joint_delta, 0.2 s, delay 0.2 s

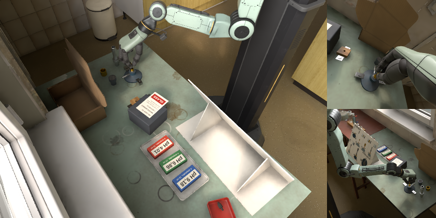R joints 37 -4 106 22 -66 -33, 504 -211 85, 9 -1 -100, 99 -11 9, 1, tips 20 45 149, 31 64 150, 8 66 149, -14 51 68. Torso joints 732. Camera 782 594 855, -29 -52 -80, -87 49 0

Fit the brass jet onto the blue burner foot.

R502498487504514492499t498506498i499496499m500495497r500500500
